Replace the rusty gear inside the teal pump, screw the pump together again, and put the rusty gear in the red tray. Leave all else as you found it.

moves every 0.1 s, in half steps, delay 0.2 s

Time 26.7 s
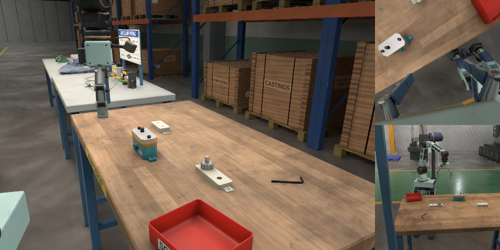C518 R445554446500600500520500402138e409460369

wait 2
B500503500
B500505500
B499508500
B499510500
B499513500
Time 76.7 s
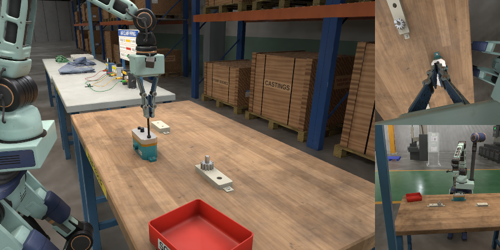C518 R470566485500600500418500443005e389462480

R500500507500388500500e503500488
R500500507501388502500
R498500507501386502500
R496500508501388502500
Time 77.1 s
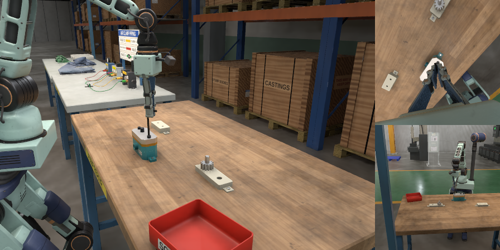C518 R471566486501600499488499401005e390462478

R495500506500386500500
R494500505498388501500
R492500503500390503500
R491500502500388503500
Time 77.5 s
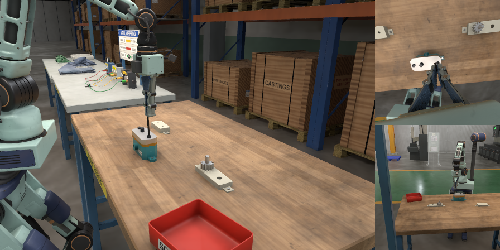C518 R470566488501600500567499426005e389461477

R490500500501388502500
R490500500500388500500
R490500497498386501500
R492500496500386503500
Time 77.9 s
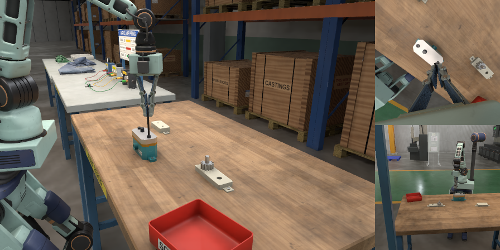C518 R468566489501600500600499500005e388461476

R492500493500386503500
R494500492498396501500
R496500495498434501500
hold
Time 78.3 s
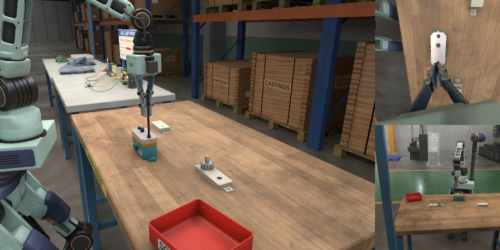C518 R467566488500600500565500576005e387461475

hold
hold
R499496498
R499488498
R498476501498508501500
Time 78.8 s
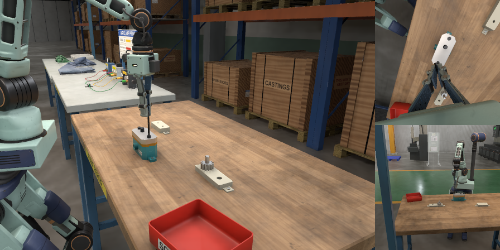C518 R467566487500600500541500591005e387461475

R497470502498520501500
R496474508500550500500
R494484512500580500500
R494490515500598500500
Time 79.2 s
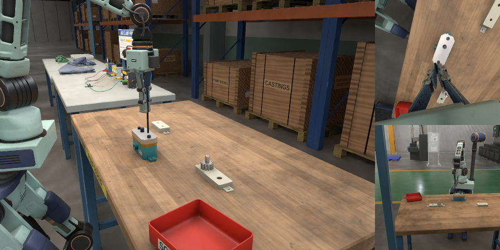C518 R466561487500600499548501588005e385460476

R494492515500606500500
R491492514500610500500
R491494514500612500500
R492496516500612500500
